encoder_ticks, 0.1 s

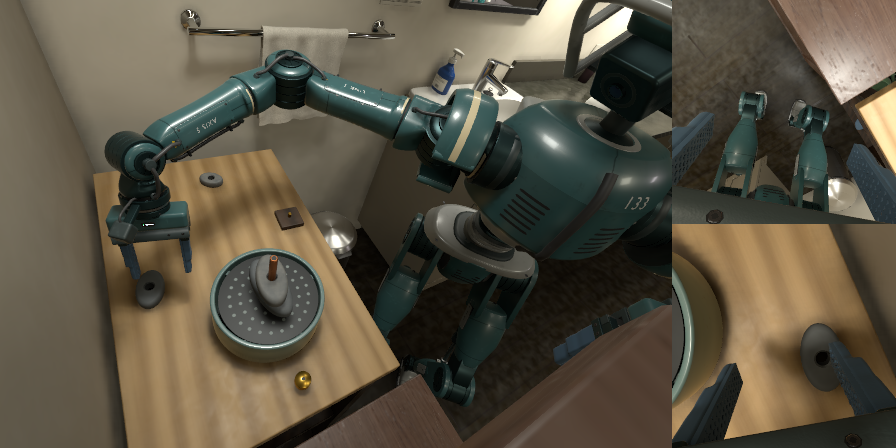R joints 62 93 -73 75 -71 71 -57, 380 -611 100, 23 18 -96, 58 -81 -1, 72. L joints 118 26 -92 109 -63 91 -97, 357 50 284, 0 0 -100, 0 -100 0, 110. Torso joints 388. Base. Camera 622 -310 640, -68 -7 -73, -32 92 20
2758,3105,1221,2904,1240,2859,1401,72,3393,2342,997,3294,1333,3083,949,110,388,0,0,2048

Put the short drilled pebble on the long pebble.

2740,3052,1209,2798,1251,2837,1338,72,3393,2343,997,3294,1334,3083,949,110,388,0,0,2048
